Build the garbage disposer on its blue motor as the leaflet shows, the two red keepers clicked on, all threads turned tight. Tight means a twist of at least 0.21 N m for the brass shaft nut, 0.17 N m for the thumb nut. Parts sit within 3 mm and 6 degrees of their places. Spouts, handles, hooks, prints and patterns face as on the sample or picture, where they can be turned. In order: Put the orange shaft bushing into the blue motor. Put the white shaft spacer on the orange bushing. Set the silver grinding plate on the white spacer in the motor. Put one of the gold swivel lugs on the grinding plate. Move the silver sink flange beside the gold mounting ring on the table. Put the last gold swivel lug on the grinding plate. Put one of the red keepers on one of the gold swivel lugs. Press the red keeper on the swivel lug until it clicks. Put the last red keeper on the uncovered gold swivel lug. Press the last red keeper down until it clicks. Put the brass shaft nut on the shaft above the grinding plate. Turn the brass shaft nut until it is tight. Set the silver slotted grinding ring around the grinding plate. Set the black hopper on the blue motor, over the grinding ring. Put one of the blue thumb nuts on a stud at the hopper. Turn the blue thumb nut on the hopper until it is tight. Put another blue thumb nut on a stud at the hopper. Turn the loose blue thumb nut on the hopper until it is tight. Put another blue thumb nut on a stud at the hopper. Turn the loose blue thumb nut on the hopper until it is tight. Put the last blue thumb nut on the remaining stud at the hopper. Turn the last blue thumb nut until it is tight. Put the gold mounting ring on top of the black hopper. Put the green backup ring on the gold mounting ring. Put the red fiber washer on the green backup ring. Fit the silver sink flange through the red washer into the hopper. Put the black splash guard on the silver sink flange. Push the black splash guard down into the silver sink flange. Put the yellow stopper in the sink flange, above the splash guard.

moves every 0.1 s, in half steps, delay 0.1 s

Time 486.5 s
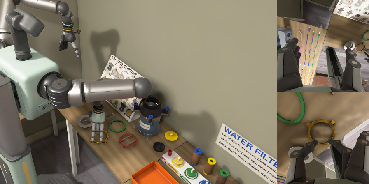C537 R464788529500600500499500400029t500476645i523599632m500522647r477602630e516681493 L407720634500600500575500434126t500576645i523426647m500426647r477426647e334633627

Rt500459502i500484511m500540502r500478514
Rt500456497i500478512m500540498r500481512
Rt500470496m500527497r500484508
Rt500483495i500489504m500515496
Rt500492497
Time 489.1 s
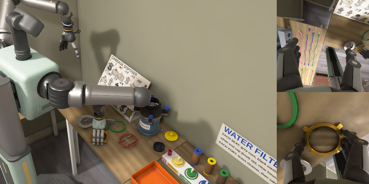C537 R464802530500600500499500400102t500442648i523562648m500562648r477562648e516693492 L407720634500600500575500434126t500576645i523426647m500426647r477426647e334633627

Rt500507500i500494500m500494500r500496500
Rt500508500m500492500r500496500
Ri500496500m500491501r500496500
R499498498t500509500i500496500m500490501r500496500
Ri500495500m500490501
Rt500510500m500489501r500496500
Rt500511500
Rt500508500i500498500m500493501r500498500
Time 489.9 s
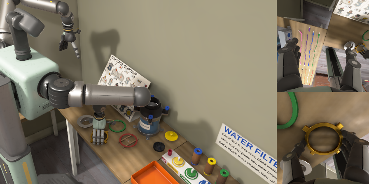C537 R464802530500600500499500400100t500443647i523557647m500561647r477558648e516693492 L407720634500600500575500434126t500576645i523426647m500426647r477426647e334633627

Rt500502500i500499500m500498500r500499500
Rt500500501i500501500m500501500r500501500
Rt500499500
Ri500502500m500501500r500502500
Rt500499500m500501500
Rt500497500i500504500m500503500r500504500
Rt500490500i500508500m500507500r500508500
Rt500490500i500510500m500508500r500510500
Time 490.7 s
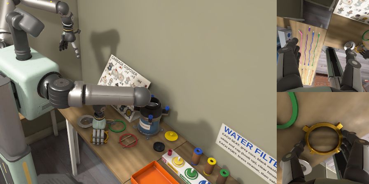C537 R464802530500600500499500400105t500441646i523559647m500563647r477560648e516693492 L407720634500600500575500434126t500576645i523426647m500426647r477426647e334633627

Rt500491499m500505500r500507499
Rm500501500
Rt500497499
Ri500501499
hold
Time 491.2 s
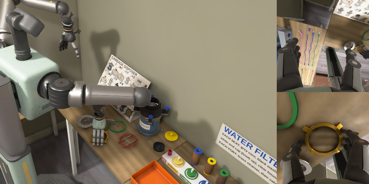C537 R464802530500600500499500400122t500430646i523569647m500570647r477570647e516693492 L407720634500600500575500434126t500576645i523426647m500426647r477426647e334633627

hold
R497488499
R497474499
R499456498
R498444497
R498448497
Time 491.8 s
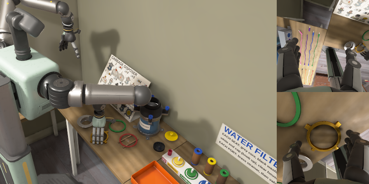C537 R464797530500600500499500400123t500429645i523570646m500570647r477570647e516690491 L407720634500600500575500434126t500576645i523426647m500426647r477426647e334633627

R499462498
R499480498
hold
hold
hold
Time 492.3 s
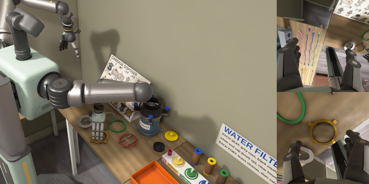C537 R464788530500600500499500400123t500429645i523570646m500570647r477570647e517685490 L407720634500600500575500434126t500576645i523426647m500426647r477426647e334633627

R499510498
R500524496
R500538496
R500544496
R500540496e497520507
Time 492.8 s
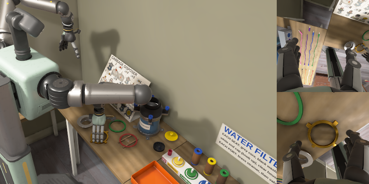C537 R464794529500600500499500400123t500429645i523570646m500570647r477570647e516688490 L407720633500600500575500434126t500576645i523426647m500426647r477426647e334633627

R500530496e497514507
R499524498e498514504
R499518498e497514502
R497510499e498508501
hold
